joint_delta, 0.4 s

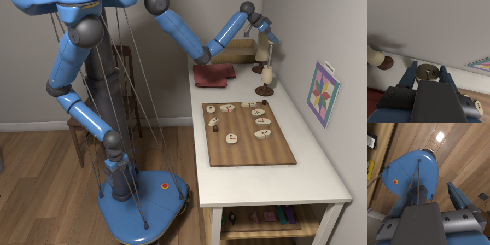R joints 2 -48 108 0 -60 14, 92 -216 692, 0 0 -100, -27 -96 0, 94. L joints 51 31 104 12 -92 -12, 504 669 1129, 59 39 -71, 56 -83 0, 57. Torso joints 712. Base. Camera 835 -899 1683, -40 71 -58, 88 48 -3

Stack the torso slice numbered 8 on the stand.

L502482488506527492498 B500500500
